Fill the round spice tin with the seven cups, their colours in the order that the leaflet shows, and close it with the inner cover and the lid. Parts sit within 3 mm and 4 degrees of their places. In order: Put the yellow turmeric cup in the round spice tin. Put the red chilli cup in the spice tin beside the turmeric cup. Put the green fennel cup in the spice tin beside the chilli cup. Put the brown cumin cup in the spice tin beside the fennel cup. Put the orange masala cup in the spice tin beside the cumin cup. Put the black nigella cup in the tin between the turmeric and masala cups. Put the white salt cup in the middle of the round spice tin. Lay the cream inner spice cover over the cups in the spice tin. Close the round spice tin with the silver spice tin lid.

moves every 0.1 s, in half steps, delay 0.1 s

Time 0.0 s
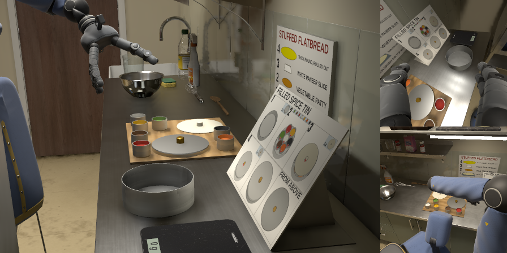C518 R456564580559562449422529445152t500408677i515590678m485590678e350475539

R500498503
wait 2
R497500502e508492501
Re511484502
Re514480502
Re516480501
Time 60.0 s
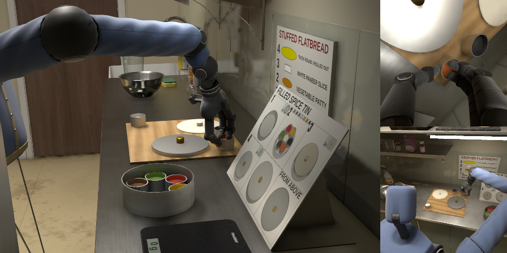C518 R526627613521593530555464575015t500481677i515518678m485518678e435527508

Rt500499500i500494500m500495500
Ri500493499
Ri500493499m500495500
Ri500492499m500495500
Rm500495500
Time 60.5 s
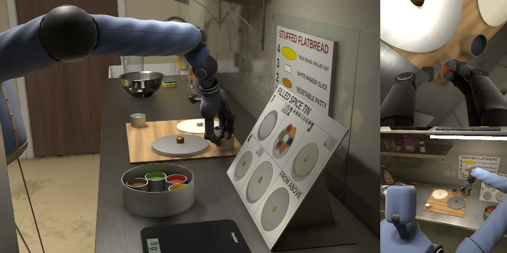C518 R526626613521593530555463575011t500479677i515514679m485512678e435527508

Ri500493499m500495500
Rt500503499i500496498m500498499
R498504501t500507498i500493497m500496498
Rt500511496i500491496m500492496
Rt500512495i500490496m500491496
R498500501
R498486501
R498468501t500510496
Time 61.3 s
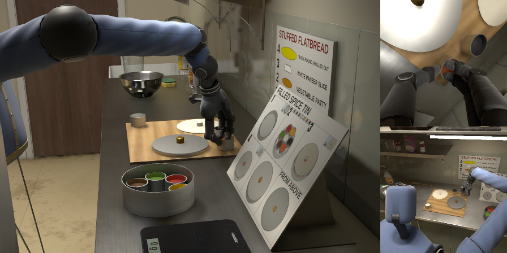C518 R527626613521593530555464575006t500482676i515511678m485510678e435527508

R493438498499494498500m500491497e488466501
R489418488499486498500e478452494
R475420464500464500500
R461440439500440500500
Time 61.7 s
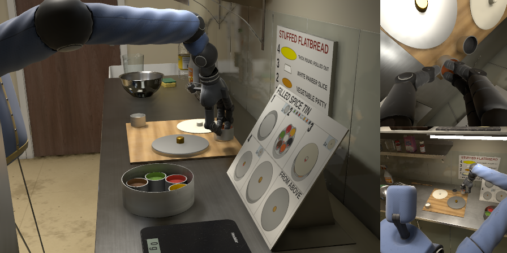C518 R525613611519593531548463580006t500482676i515510678m485510678e430518505

R457464424501428502500
R456482423500424503500e474468482
R457492424498422501500e479460499
R454496427498422501500e484458512
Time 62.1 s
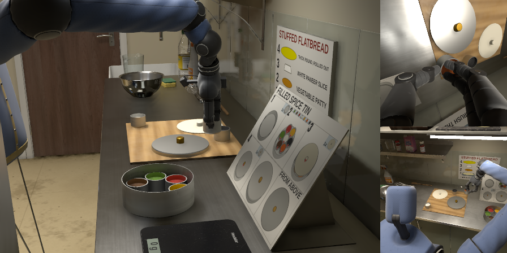C518 R515606594500593537499463593006t500482676i515510678m485510678e422510499

R454498427500424503500e489452528
R453498425500424503500e491442544
R453498425498422501500
R455498424498422501500
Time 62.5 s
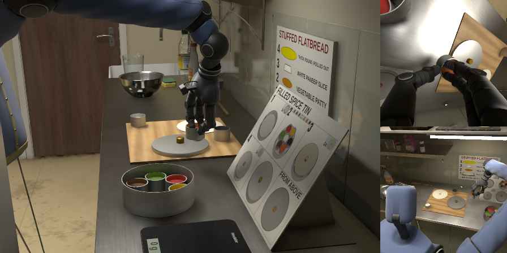C518 R505606576480593531448463577006t500482676i515510678m485510678e418497505

R454498427498424501500
R453498428497424500500
R455498431496428501500e496446584
R460496438496434501500e505474556
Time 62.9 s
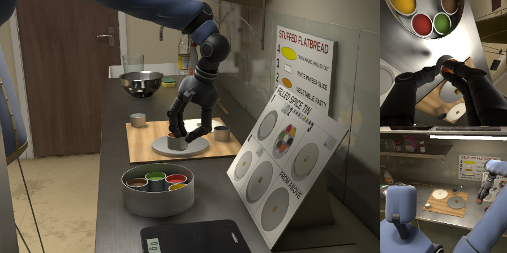C518 R494606559467593515414464535006t500482676i515510678m485510678e415483519

R460498438496436501500e505494526
R456500433498430501500e500496510
R451500429498426501500e492492499
R448498429496424501500e482486489
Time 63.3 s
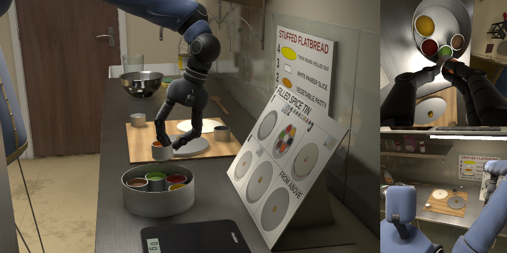C518 R486606544464593497407464488006t500482676i515510678m485510678e412481519

R448500429496424501500e474484479
R451504432497428502500i500493497m500490495e470486467
R458510442497440502500e473494465
R471518459498458501500e484502472
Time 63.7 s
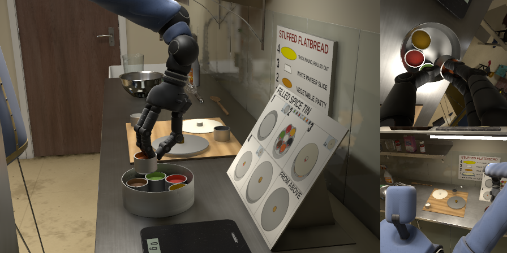C518 R475607528472593478427464442005t500482676i515510678m485510678e404477511

R484518479498474501500e497508482
R492506493
hold
hold
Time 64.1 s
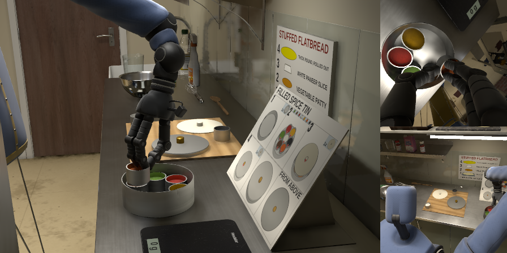C518 R473610523475593473438464431005t500482676i515510678m485509677e402477508

hold
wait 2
R498496501
hold
hold
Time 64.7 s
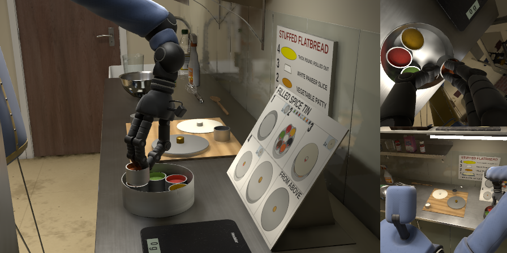C518 R472610523475593473437463431005t500482676i515510678m485509677e402477508

R498500501500500497500
R498504501
R498510501
R498518501499500498500
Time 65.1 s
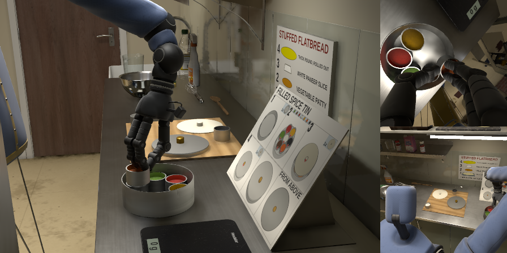C518 R472612523476593474437464431005t500482676i515510678m485509677e402478507

R498528501
R498534504
R498536504
R498534501
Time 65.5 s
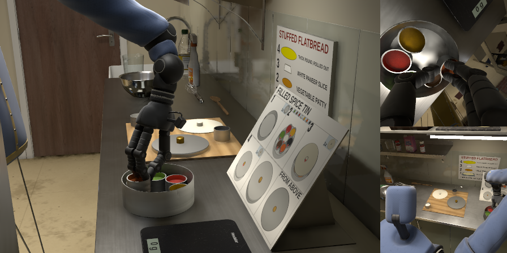C518 R473619523476593473437464431005t500482676i515510678m485509677e405482505

R498530501
R498526501
R498518504
R498512504
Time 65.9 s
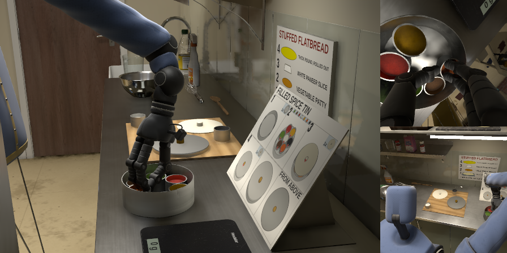C518 R472626522476593473437464431005t500482676i515510678m485509677e408486504

R498506504
R498502501
R498498501
hold
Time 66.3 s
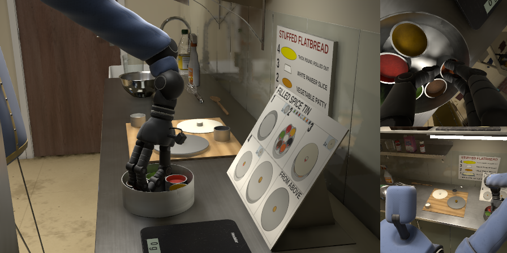C518 R472628522476593473437464431005t500482676i515510678m485509677e408487503

hold
Rt500506498i500497499m500496498
Rt500500499i500499500m500499500
Rt500498500i500501500m500501500
Rt500497500i500503500m500502500
Rt500497500i500504500m500504500
Rt500495500i500510500m500509500
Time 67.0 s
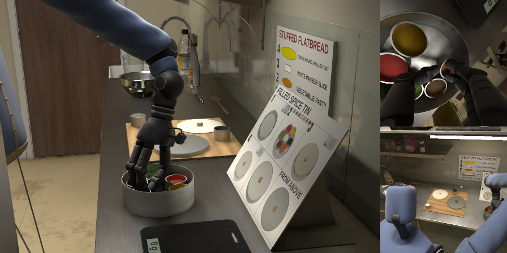C518 R472627522476593473437464431012t500478676i515513678m485512678e408487503

Rt500497500i500510500m500511500
Rt500501501i500506500m500507501
R497488502m500503500
R497470502t500502500e493486508
